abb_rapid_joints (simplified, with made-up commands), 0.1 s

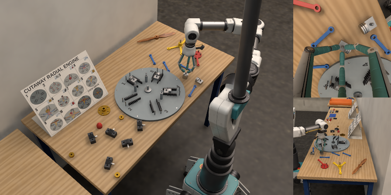R joints 98 77 -90 114 -90 91 107, 443 -335 51, 0 0 -100, -33 94 0, 15, tips 0 -14 199, 12 7 199, -12 7 200. Torso joints 251. Base. Camera -163 893 1346, 39 -52 -76, -80 -59 -1
MoveAbsJ [98.0,77.3,-89.5,114.1,-89.9,90.8,107.2], v10, fine, tool0;
g_MoveTo 15.0;
Set_thumb [0.0,-14.0,199.3];
Set_index [12.1,7.3,199.4];
Set_middle [-11.7,6.8,199.7];
Set_torso [250.8];
Set_base [0.0,0.0,0.0];

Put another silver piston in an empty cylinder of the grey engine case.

MoveAbsJ [96.2,77.4,-90.3,114.0,-91.3,88.6,107.1], v100, fine, tool0;
g_MoveTo 15.5;
Set_thumb [0.0,-14.4,199.5];
Set_index [12.4,7.6,199.8];
Set_middle [-12.0,7.1,199.8];
Set_base [0.0,-0.1,0.0];
